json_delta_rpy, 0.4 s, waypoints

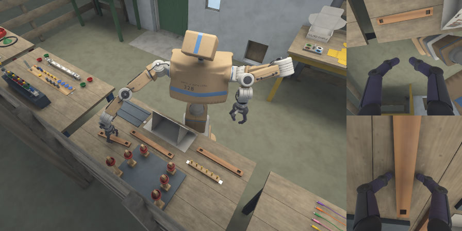R 356 -630 866, 0 0 -100, -96 26 0, 54, tips 0 -36 146, 0 35 147. L 307 260 1204, 2 4 -100, -53 -85 -5, 20, tips 0 19 146, 0 -18 147. Base. Camera 1080 23 2200, -60 -13 -79, -16 99 -4

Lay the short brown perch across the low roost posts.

{"right": {"position": {"x": 0.0, "y": -0.1, "z": -0.3}, "grip": 0.17, "thumb": {"thumb_x": 0.0, "thumb_y": 15.4, "thumb_z": -1.8}, "index": {"index_x": 0.0, "index_y": -18.9, "index_z": -2.8}}, "left": {"position": {"x": 0.0, "y": -0.2, "z": 0.0}, "rotation": {"roll": 0.0, "pitch": -0.1, "yaw": 0.0}, "grip": 0.17, "thumb": {"thumb_x": 0.0, "thumb_y": 0.2, "thumb_z": 0.1}, "index": {"index_x": 0.0, "index_y": -0.3, "index_z": 0.1}}, "base": {"forward": 0.1, "left": 0.0, "turn_left": 0.0}}
